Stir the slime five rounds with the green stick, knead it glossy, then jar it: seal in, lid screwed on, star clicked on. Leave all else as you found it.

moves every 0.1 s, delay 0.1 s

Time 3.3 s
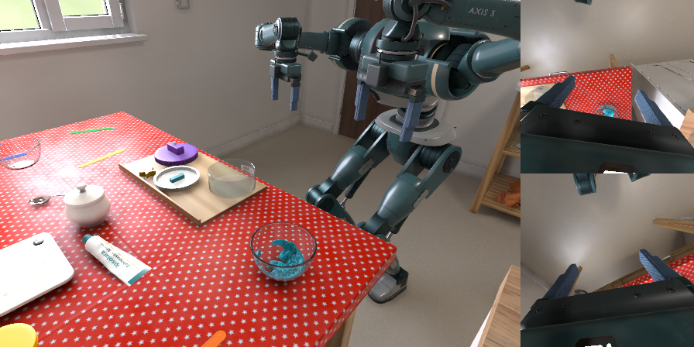C530 R519579498500600501544501410110e506538570 L558558396500600499543500410110e633515394

hold
R500497500 L500497500
R500490500e500491500 L500490500e500491500
R500482500e500482500 L500481500e500482500
R500477500e500477500 L500477500e500477500
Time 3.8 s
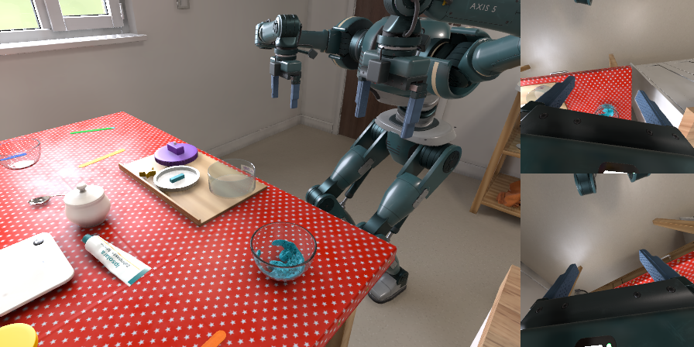C530 R519575498500600500544501410110e506534570 L558553396500600499543500410110e633511394

R500478500e500478500 L500479500e500478500
R500483500e500481500 L500483500e500480500
R500492500
L500498500
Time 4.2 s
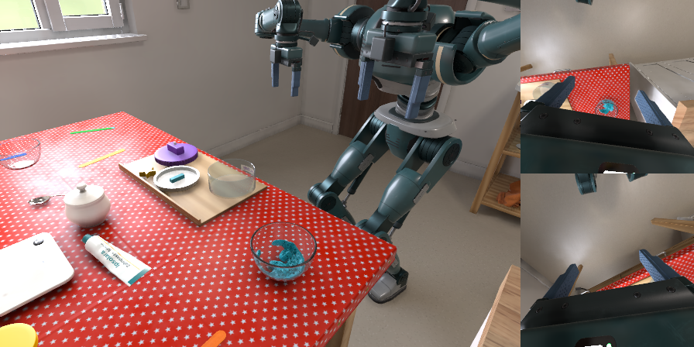C530 R519568498500600501544501410110e506527570 L559546396500600499543500410110e633503394

hold
hold
hold
hold
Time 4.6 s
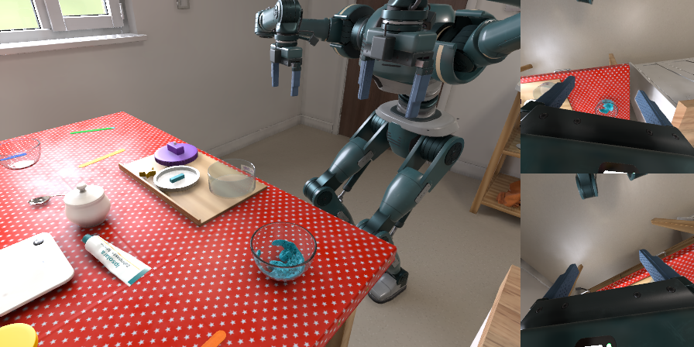C530 R519568498500600501544501410110e506527570 L559547396500600499543500410110e633504394

B503498505
B509495514
B516490525
B523486536
B530483546
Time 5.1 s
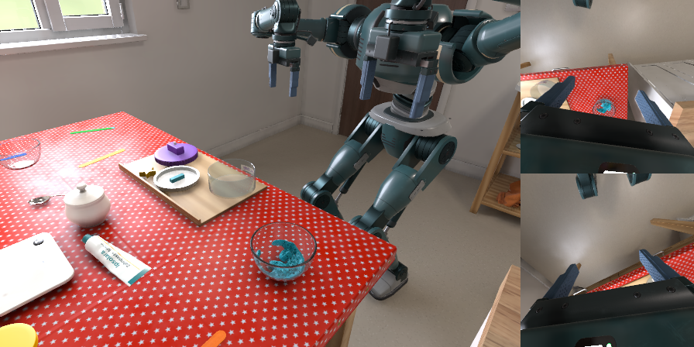C530 R515568493500600501549501413110e496527563 L560547393500600499548500412110e635504396

B536480555
B541477563
R500500500 B545475570
B549474575
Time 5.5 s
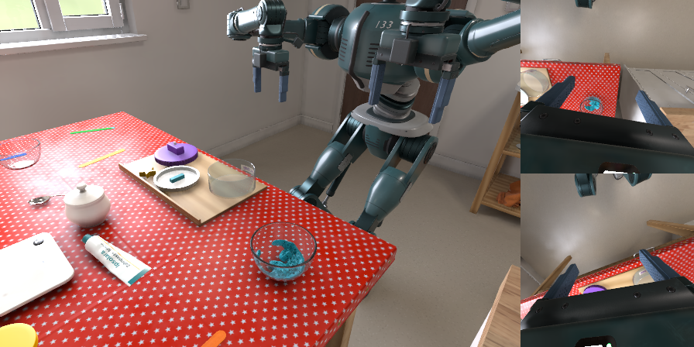C530 R504568477500600500563501422110e472527541 L565547385500600499562500421110e638504401

B551473578
B553472581
B553471582
B553472581
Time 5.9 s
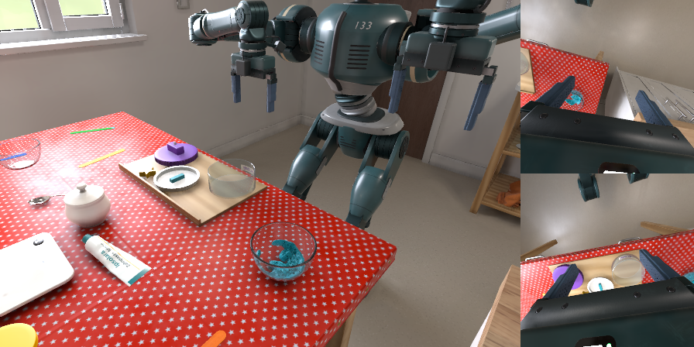C530 R493568451499600500579501439110e447527505 L573547376500600499578500438110e641504409

B551473578
B549474575
B545475570
B540478563
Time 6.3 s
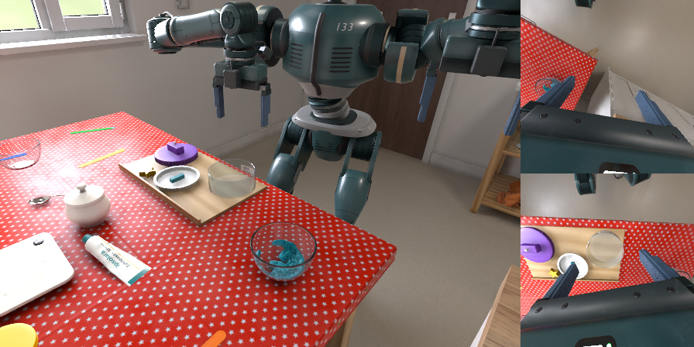C530 R489568424499600500591501458110e432527468 L583547369500600499590500457110e642504416

B535480554
B529483545
B523487536
B516491525
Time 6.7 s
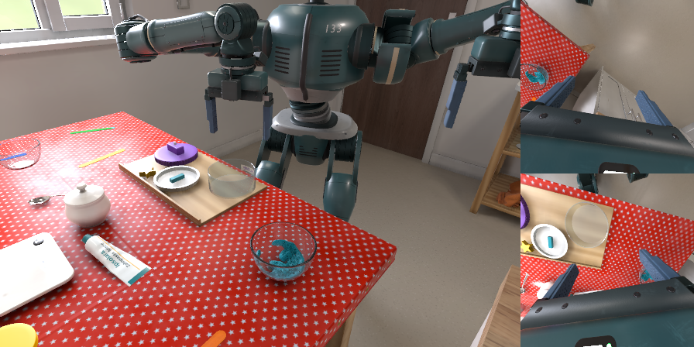C530 R489568406499600500596501473110e427527443 L591547366500600500596500471110e642504421

B509495514
hold
hold
hold
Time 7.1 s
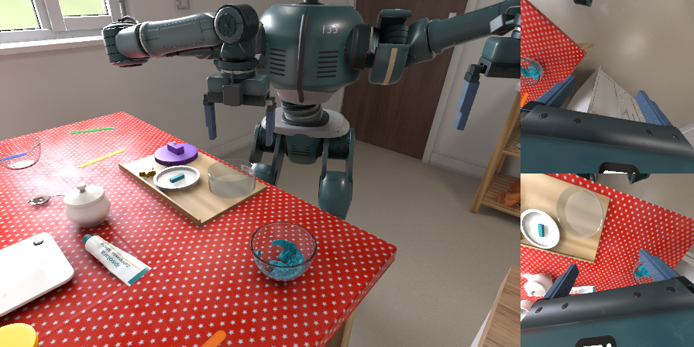C530 R490568401499600500597501476110e426527438 L593547365500600499597500475110e642504421

hold
hold
R489501508500508500460
R477502517500517500460
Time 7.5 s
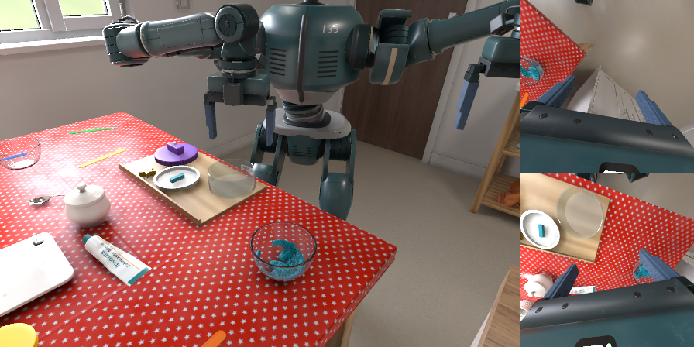C530 R488568403499600500596501472104e425527439 L593547365500600500597500475110e642504421

R466503525500525500460
R460504529500530500463
R457504532501532500500
R456504532501532500500
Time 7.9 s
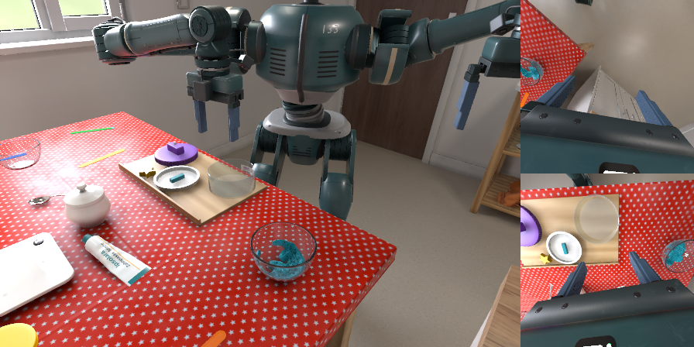C530 R472570414499600500577500436068e411529455 L593547365500600500597500475110e642504421

R456504532500532500500
R456504532500533500500
R457504532501533500500
R457505532501532500500
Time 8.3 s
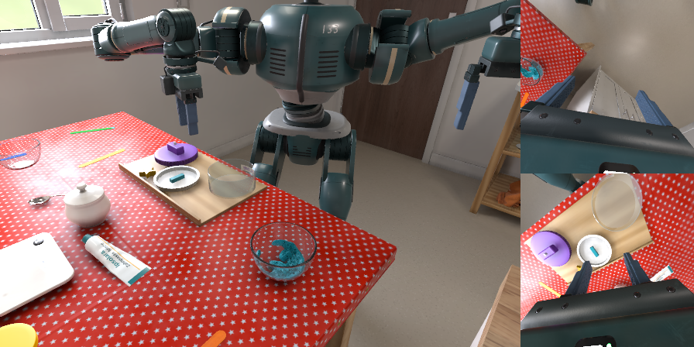C530 R454571428500600500538500408058e401530479 L593547365500600500597500475110e642504421

R456505532501532500500
R455504532500532500500
R456504531500533500500
R456504531500533500500
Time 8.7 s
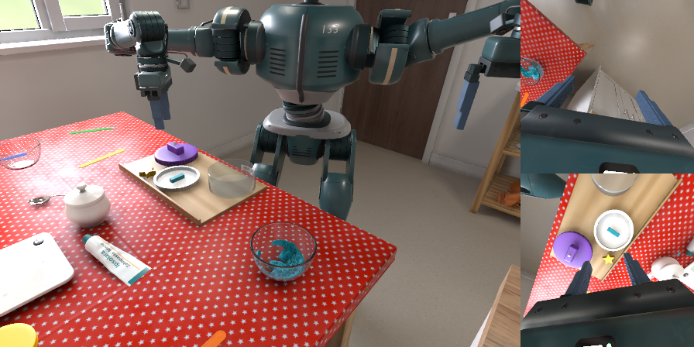C530 R435573441500600500492500400058e400531506 L593547365500600500597500475110e642504421

R456504532501532500500
R456504533501532500500e514501550
R456504532500532500500e516503545
R456504531500532501500e517503540
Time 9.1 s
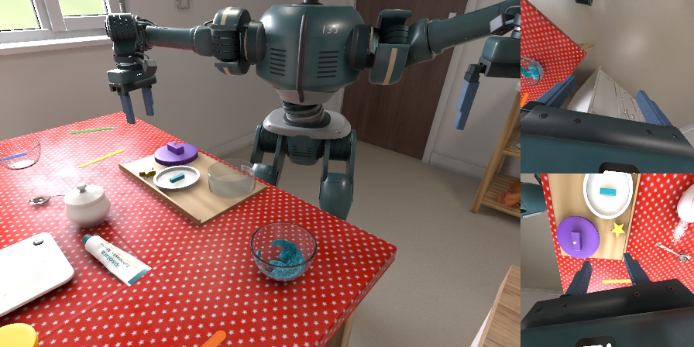C530 R417575455501600500447500415058e406532528 L593547365500600500597500475110e642504421

R455504532500533501500e518501534
R456505532501533500500e516501529
R456505532501532500500
R456504532500532500500
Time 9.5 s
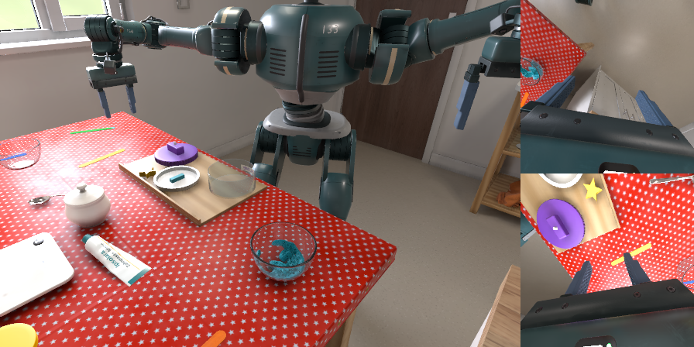C530 R398577468501600500414501449058e413532541 L593547365500600499597500475110e642504421

R456504532500532501500
R456504532501533501500e509501513
R456504532500533501500
R456504532500532500500
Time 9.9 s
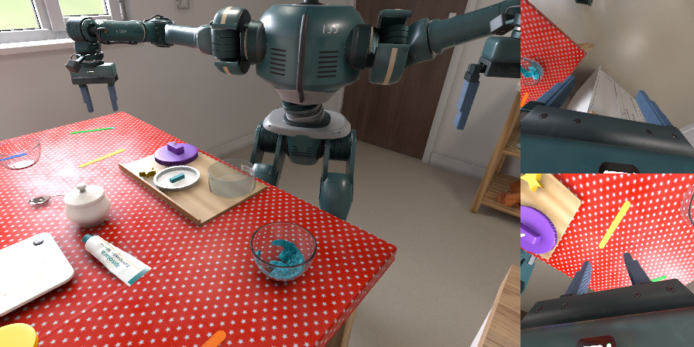C530 R380578482500600500400500495058e417532546 L593547365500600499597500475110e642504421

R456505532501532500500
R456505532501532500500e498501498
R456504532500532501500e496502495
R456504532500532501500e493502492
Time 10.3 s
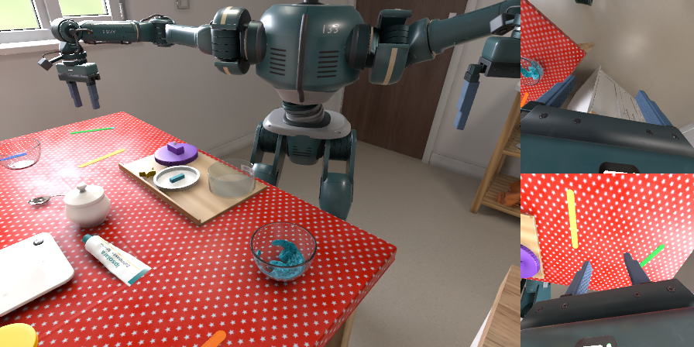C530 R361580495501600500409501541058e416532546 L593547365500600499597500475110e642504421

R456504531501532501500
R456504531501532501500
R456504531500533501500
R457504530500532501500
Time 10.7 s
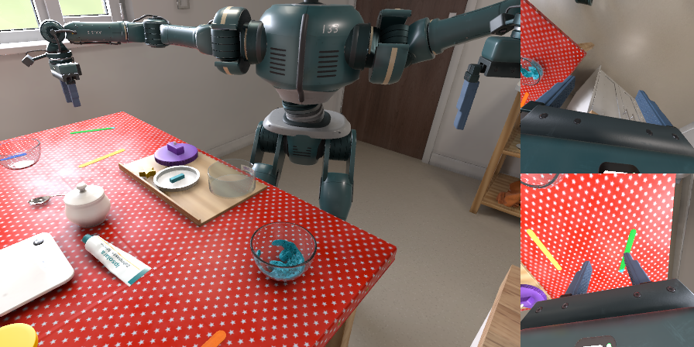C530 R343582509500600500438500579058e411531539 L593547365500600499597500475110e642504421

R463504526500527500500
R471503519501520501500
R484501510501511501500
R494500502
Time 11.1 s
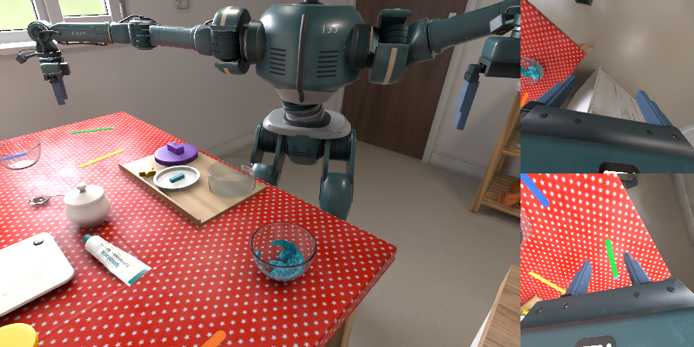C530 R331583518500600500465500594058e405531527 L593547365500600499597500475110e642504421

hold
hold
R500500499500500500500
hold
R500506500500500500478
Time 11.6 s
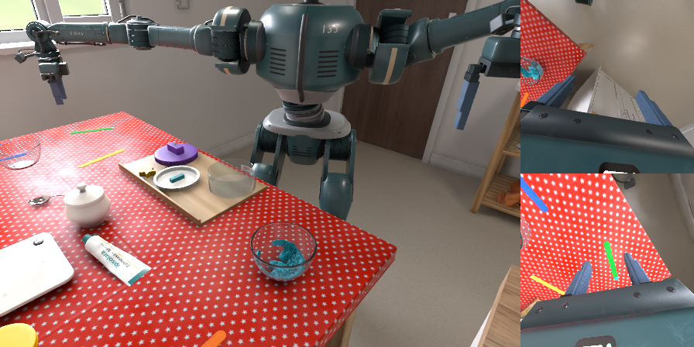C530 R331583518500600500466500594058e405531527 L593547365500600499597500475110e642504421

R501517500
R503529500500499500500
R505538501e504509508 Le500500500
R506541501500499501500
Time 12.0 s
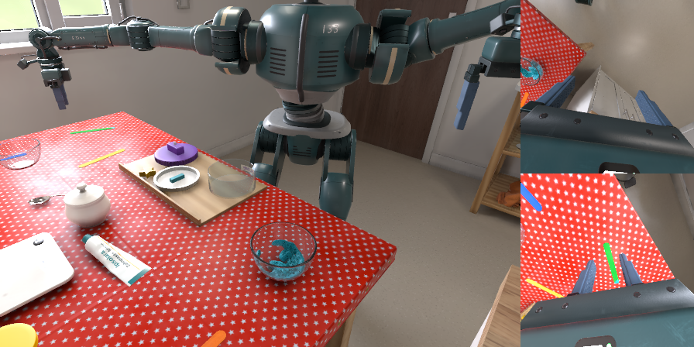C530 R332592518500600500465500594036e406533528 L593547365500600499597500475110e642504421

R505539501
R504533501500499500500
R502527500
R501520500
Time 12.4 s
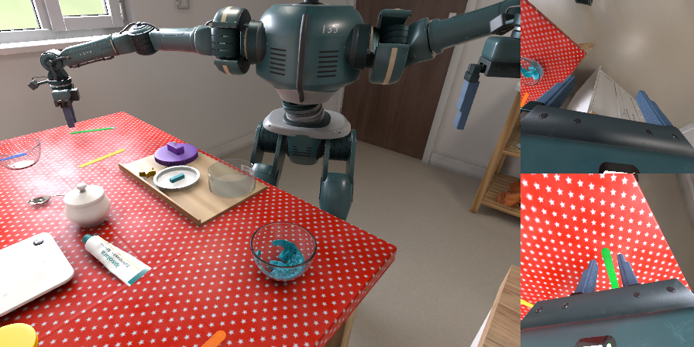C530 R334608518500600500464500593036e406535528 L593547365500600499597500475110e642504421

R500514500
R500510500
R500507500
R500508500
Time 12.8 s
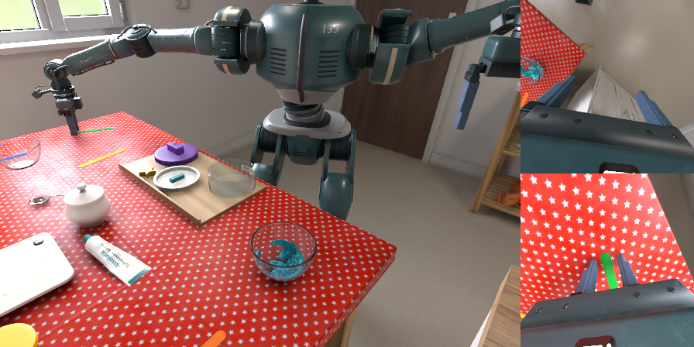C530 R334612518500600500464500593036e405536526 L594547365500600499597500475110e642504421

hold
hold
R500505500
R500502500500500500464
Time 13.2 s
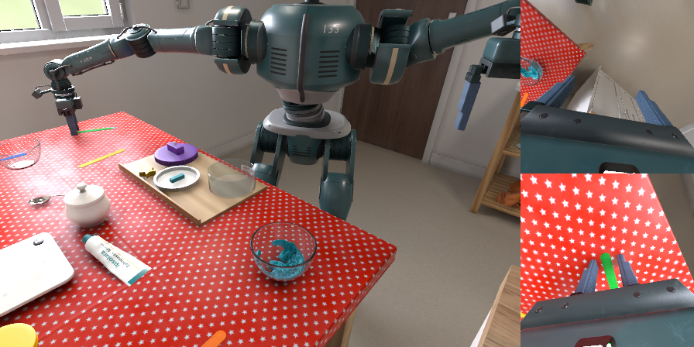C530 R334612518500600500464500593036e405536526 L594547365500600500597500475110e642504421

R500501500
hold
hold
hold
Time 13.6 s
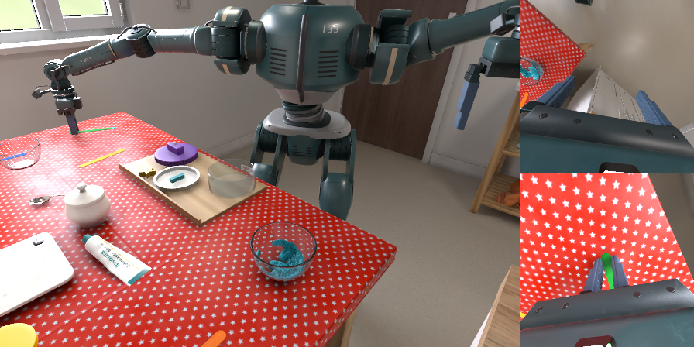C530 R334612518500600500464500593017e405536527 L593547365500600500597500475110e642504421

hold
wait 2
R500488500
R501474499
R505464497500498500500e509495518
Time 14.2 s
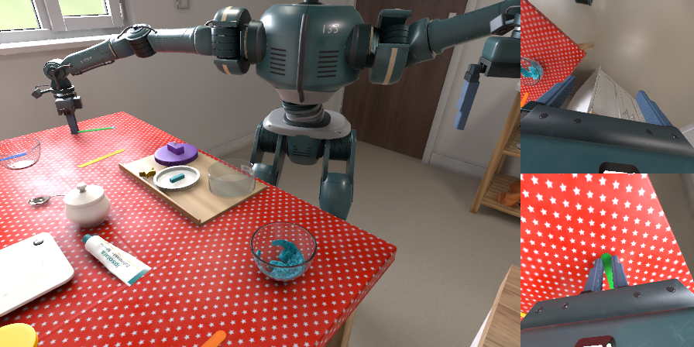C530 R334609518500600500464500593017e406535529 L593547365500600499597500475110e642504421

R510461493500496500500
R518466486500493500500
R526474480500490499500
R534483474500487499500
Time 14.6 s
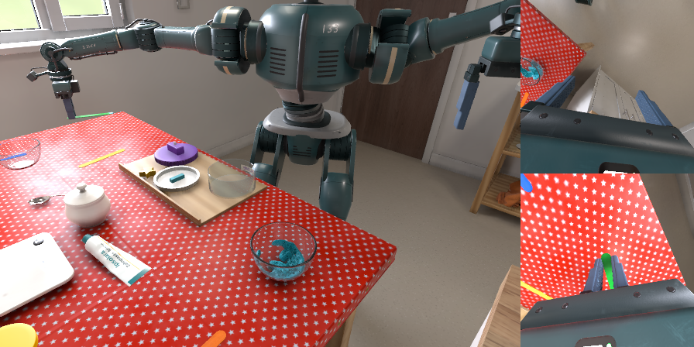C530 R339594514499600500457500590017e411532539 L593547365500600499597500475110e642504421

R539490469500484499500
R542494466500483499500e513500517
R543495466500483499500e510503513
R543495466499483499500
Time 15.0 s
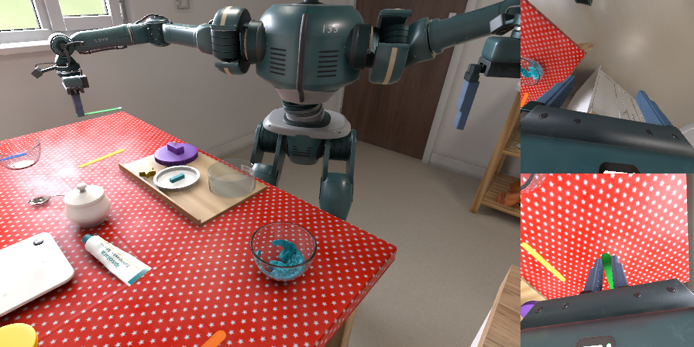C530 R356590501499600501438499578017e417531546 L593547365500600500597500475110e642504421

R544494466499482499500
R544495465500482499500
R544495465500483499500e499501499
R543495465500483499500e497503497
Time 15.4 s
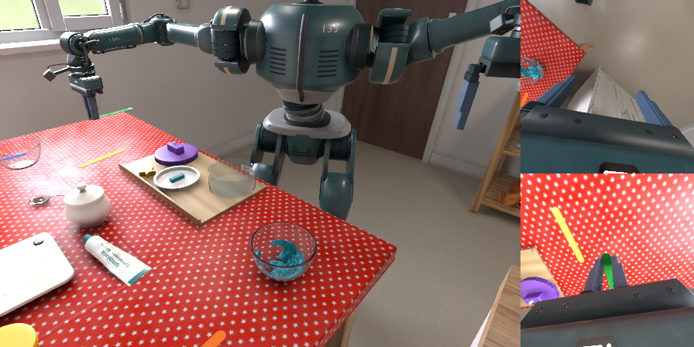C530 R374588487499600500420499560017e418530547 L593547365500600499597500475110e642504421

R543494466499483499500
R544494466500483499500
R544495466500483500500
R543495466500482500500e486503481
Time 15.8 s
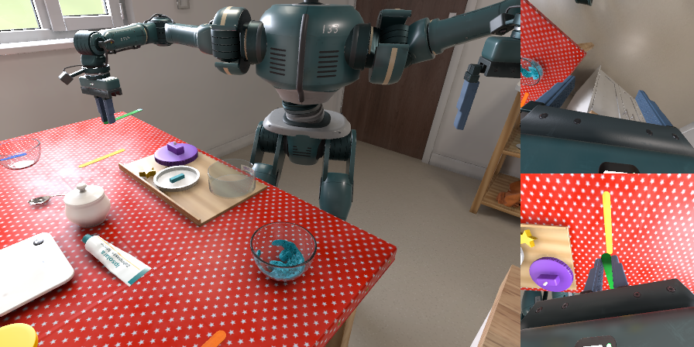C530 R392585473500600500408499538016e415530543 L593547365500600499597500475110e642504421

R543495466500482499500
R543495466500483499500
R543495466500483499500
R543496466500483499500
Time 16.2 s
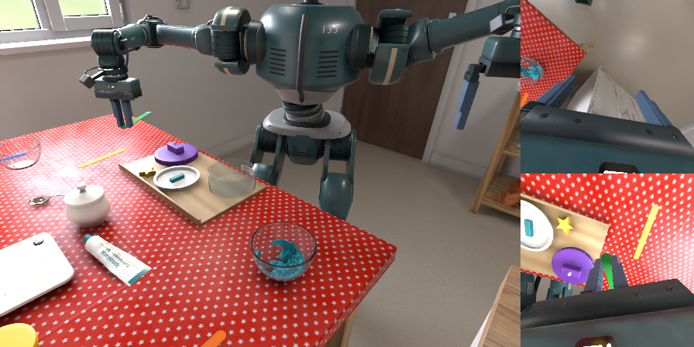C530 R410583459500600500401500514016e407531532 L593547365500600499597500475110e642504421

R543497466500483500500
R543499467499483500500
R543499467499483500500
R543500466500483499500
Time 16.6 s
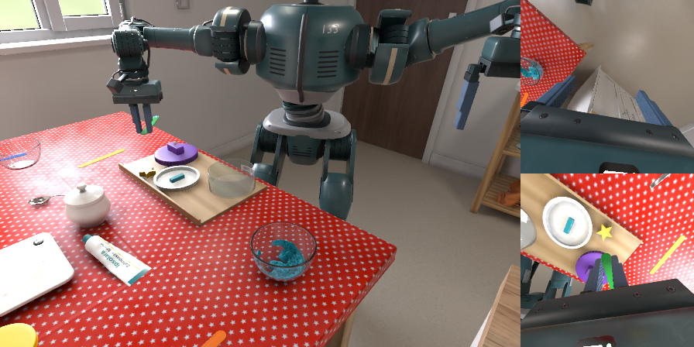C530 R428582445499600500401499489016e400532512 L593547365500600499597500475110e642504421

R543501466500483499500
R543502467500483500500e499501439
R543502467499483500500e504499439
R543502466499483500500
